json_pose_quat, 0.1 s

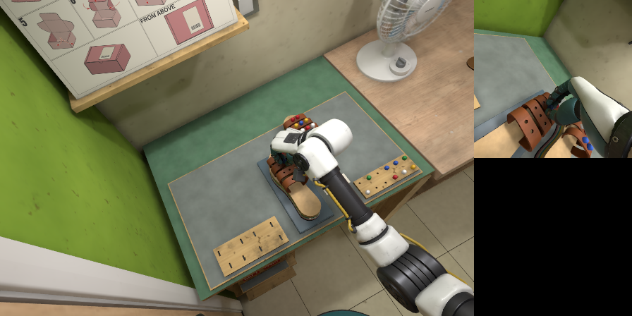R 655 -216 130, 6 2 -100, 95 32 6, 5, tips 16 35 125, 23 55 125, 6 56 125, -10 42 58, -22 41 53. Base. Camera 338 22 896, 47 -16 -87, -58 -79 -17
{"arm": {"position": [0.655, -0.216, 0.130], "rotation": [0.018, 0.583, 0.812, 0.024], "gripper": 0.005, "thumb": [0.016, 0.035, 0.125], "index": [0.023, 0.055, 0.125], "middle": [0.006, 0.056, 0.125], "ring": [-0.010, 0.042, 0.058], "little": [-0.022, 0.041, 0.053]}, "base": [0.000, 0.000, 0.000]}

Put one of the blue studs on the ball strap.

{"arm": {"position": [0.655, -0.217, 0.129], "gripper": 0.000, "thumb": [0.015, 0.043, 0.123], "index": [0.023, 0.052, 0.124], "middle": [0.006, 0.051, 0.123], "ring": [-0.011, 0.042, 0.058], "little": [-0.021, 0.041, 0.053]}}
